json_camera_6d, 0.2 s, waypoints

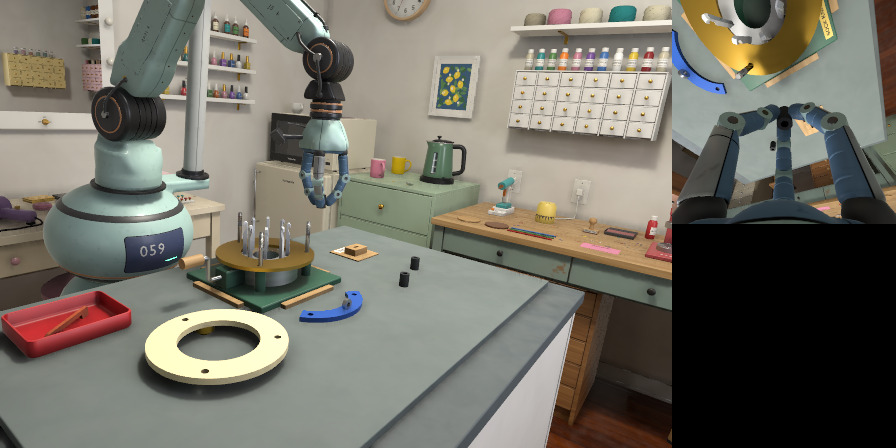R -28 -50 893, -6 97 25, 16 -24 96, 13, tips 0 -14 147, 13 7 147, -12 7 147. Base. Camera 334, 7 -97 -25
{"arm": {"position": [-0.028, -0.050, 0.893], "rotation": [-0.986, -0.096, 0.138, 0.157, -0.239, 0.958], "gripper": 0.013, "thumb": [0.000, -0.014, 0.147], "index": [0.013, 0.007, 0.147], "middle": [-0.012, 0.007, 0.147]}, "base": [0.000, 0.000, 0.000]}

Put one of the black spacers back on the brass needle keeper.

{"arm": {"position": [-0.076, -0.060, 0.879], "rotation": [-0.985, -0.104, 0.136, 0.157, -0.238, 0.958], "gripper": 0.000, "thumb": [0.000, -0.008, 0.144], "index": [0.004, 0.002, 0.143], "middle": [-0.004, 0.003, 0.143]}, "base": [0.000, 0.000, 0.000]}
